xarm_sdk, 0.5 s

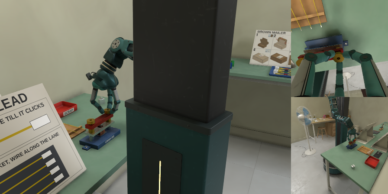R 40 424 103, 4 -1 -100, 89 -45 4, 24, tips 0 -22 151, 16 9 150, -18 11 151. Base. Camera -626 -337 514, 72 61 -34, 65 -76 1
arm.set_servo_cartesian([40.2, 424.2, 102.9, 177.5, -0.3, 63.1])
arm.set_gripper_position(140)
arm.move_thumb(0.0, -22.2, 151.5)
arm.move_index(15.8, 9.1, 150.0)
arm.move_middle(-18.2, 10.5, 151.1)
base.move(0.0, 0.0, 0.0)

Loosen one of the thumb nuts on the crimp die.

arm.set_servo_cartesian([40.1, 422.2, 103.1, 177.9, 0.0, 127.4])
arm.set_gripper_position(51)
arm.move_thumb(0.0, -13.2, 147.5)
arm.move_index(8.8, 4.1, 146.0)
arm.move_middle(-9.3, 4.6, 147.2)
